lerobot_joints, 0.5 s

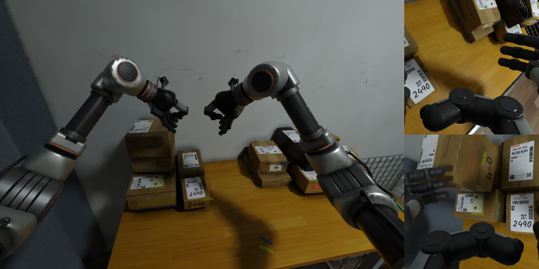R joints 73 27 -31 91 -114 89 -44, 670 -109 420, 58 52 -63, 16 -83 -54, 32, tips 0 25 98, 23 74 146, 0 74 146, -23 74 146. L joints 82 9 -39 63 -102 83 -73, 687 -47 417, 27 -71 -65, -54 -67 51, 32, tips 0 -24 98, 23 -74 146, 0 -74 146, -23 -74 146. Torso joints 627. Base. Camera 140 -12 636, 88 -14 -46, -15 -99 0
{"right_j1.pos": 73.4, "right_j2.pos": 27.2, "right_j3.pos": -30.7, "right_j4.pos": 90.7, "right_j5.pos": -114.3, "right_j6.pos": 88.6, "right_j7.pos": -44.1, "right_grip.pos": 25, "right_thumb_x.pos": 0.0, "right_thumb_y.pos": 24.8, "right_thumb_z.pos": 98.5, "right_index_x.pos": 23.0, "right_index_y.pos": 74.3, "right_index_z.pos": 146.5, "right_middle_x.pos": 0.0, "right_middle_y.pos": 74.3, "right_middle_z.pos": 146.5, "right_ring_x.pos": -23.0, "right_ring_y.pos": 74.3, "right_ring_z.pos": 146.5, "left_j1.pos": 81.6, "left_j2.pos": 9.1, "left_j3.pos": -39.4, "left_j4.pos": 62.9, "left_j5.pos": -102.2, "left_j6.pos": 83.1, "left_j7.pos": -72.9, "left_grip.pos": 26, "left_thumb_x.pos": 0.0, "left_thumb_y.pos": -24.3, "left_thumb_z.pos": 98.0, "left_index_x.pos": 23.0, "left_index_y.pos": -74.4, "left_index_z.pos": 146.5, "left_middle_x.pos": 0.0, "left_middle_y.pos": -74.4, "left_middle_z.pos": 146.5, "left_ring_x.pos": -23.0, "left_ring_y.pos": -74.3, "left_ring_z.pos": 146.5, "t1.pos": 626.8, "forward.pos": 0.0, "left.pos": 0.0, "turn_left.pos": 0.0}

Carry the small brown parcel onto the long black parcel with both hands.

{"right_j1.pos": 73.3, "right_j2.pos": 27.4, "right_j3.pos": -30.5, "right_j4.pos": 90.6, "right_j5.pos": -114.2, "right_j6.pos": 88.5, "right_j7.pos": -44.3, "right_grip.pos": 25, "right_thumb_x.pos": 0.0, "right_thumb_y.pos": 25.0, "right_thumb_z.pos": 98.4, "right_index_x.pos": 23.0, "right_index_y.pos": 73.6, "right_index_z.pos": 146.8, "right_middle_x.pos": 0.0, "right_middle_y.pos": 73.6, "right_middle_z.pos": 146.8, "right_ring_x.pos": -23.0, "right_ring_y.pos": 73.6, "right_ring_z.pos": 146.8, "left_j1.pos": 81.7, "left_j2.pos": 8.9, "left_j3.pos": -39.6, "left_j4.pos": 62.6, "left_j5.pos": -102.3, "left_j6.pos": 83.1, "left_j7.pos": -72.9, "left_grip.pos": 26, "left_thumb_x.pos": 0.0, "left_thumb_y.pos": -24.3, "left_thumb_z.pos": 98.3, "left_index_x.pos": 23.0, "left_index_y.pos": -74.1, "left_index_z.pos": 146.5, "left_middle_x.pos": 0.0, "left_middle_y.pos": -74.1, "left_middle_z.pos": 146.5, "left_ring_x.pos": -23.0, "left_ring_y.pos": -74.1, "left_ring_z.pos": 146.5, "t1.pos": 626.7, "forward.pos": -0.2, "left.pos": -83.6, "turn_left.pos": 0.0}
